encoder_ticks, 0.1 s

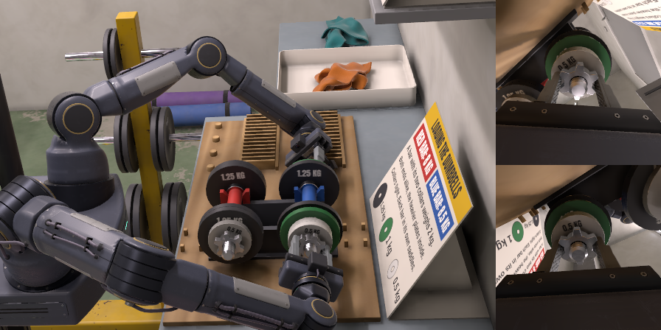R joints 36 75 35 59 32 80 82, 589 -136 934, 0 100 0, -92 0 39, 52. L joints 26 70 9 57 54 91 7, 589 153 934, 0 -100 0, 73 0 68, 52. Torso joints 518. Base. Camera 607 -1432 1853, -8 87 -49, 100 6 -7
2458,2896,2444,2714,2411,2960,2978,52,2341,2846,2145,2696,2662,3082,2132,52,518,0,0,2048

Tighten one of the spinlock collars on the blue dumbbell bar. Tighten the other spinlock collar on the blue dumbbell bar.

2433,2880,2386,2714,2460,2974,3274,44,2363,2850,2192,2695,2624,3065,1825,44,519,0,0,2048
